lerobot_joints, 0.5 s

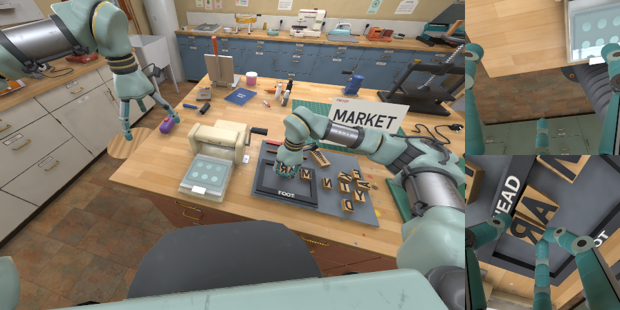R joints 71 48 -76 115 -143 121 43, 439 -241 52, -3 -5 -100, -94 35 1, 30, tips 0 -49 147, 8 5 148, -9 5 147. L joints 111 37 -96 88 -114 120 -80, 531 217 263, 0 0 -100, 0 -100 0, 142, tips 0 82 147, 71 -41 147, -71 -41 147. Torso joints 387. Base. Camera 105 -7 560, 66 -6 -75, -9 -100 0
{"right_j1.pos": 71.1, "right_j2.pos": 48.0, "right_j3.pos": -76.1, "right_j4.pos": 114.6, "right_j5.pos": -143.0, "right_j6.pos": 121.1, "right_j7.pos": 43.3, "right_grip.pos": 21, "right_thumb_x.pos": 0.0, "right_thumb_y.pos": -49.2, "right_thumb_z.pos": 146.9, "right_index_x.pos": 8.1, "right_index_y.pos": 4.8, "right_index_z.pos": 147.8, "right_middle_x.pos": -9.2, "right_middle_y.pos": 4.6, "right_middle_z.pos": 146.9, "left_j1.pos": 111.1, "left_j2.pos": 37.0, "left_j3.pos": -96.4, "left_j4.pos": 87.9, "left_j5.pos": -114.2, "left_j6.pos": 119.6, "left_j7.pos": -79.7, "left_grip.pos": 100, "left_thumb_x.pos": 0.0, "left_thumb_y.pos": 82.0, "left_thumb_z.pos": 146.6, "left_index_x.pos": 71.1, "left_index_y.pos": -41.0, "left_index_z.pos": 146.5, "left_middle_x.pos": -71.1, "left_middle_y.pos": -41.0, "left_middle_z.pos": 146.5, "t1.pos": 387.4, "forward.pos": 0.0, "left.pos": 0.0, "turn_left.pos": 0.0}

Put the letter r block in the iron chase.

{"right_j1.pos": 70.0, "right_j2.pos": 51.7, "right_j3.pos": -75.7, "right_j4.pos": 116.1, "right_j5.pos": -142.5, "right_j6.pos": 119.4, "right_j7.pos": 42.1, "right_grip.pos": 10, "right_thumb_x.pos": 0.0, "right_thumb_y.pos": -41.3, "right_thumb_z.pos": 145.6, "right_index_x.pos": 7.8, "right_index_y.pos": 0.6, "right_index_z.pos": 146.9, "right_middle_x.pos": -8.3, "right_middle_y.pos": -0.2, "right_middle_z.pos": 145.6, "left_j1.pos": 111.1, "left_j2.pos": 37.0, "left_j3.pos": -96.4, "left_j4.pos": 87.9, "left_j5.pos": -114.2, "left_j6.pos": 119.6, "left_j7.pos": -79.7, "left_grip.pos": 100, "left_thumb_x.pos": 0.0, "left_thumb_y.pos": 82.0, "left_thumb_z.pos": 146.6, "left_index_x.pos": 71.1, "left_index_y.pos": -41.0, "left_index_z.pos": 146.5, "left_middle_x.pos": -71.1, "left_middle_y.pos": -41.0, "left_middle_z.pos": 146.5, "t1.pos": 387.5, "forward.pos": -0.1, "left.pos": -0.1, "turn_left.pos": 0.0}
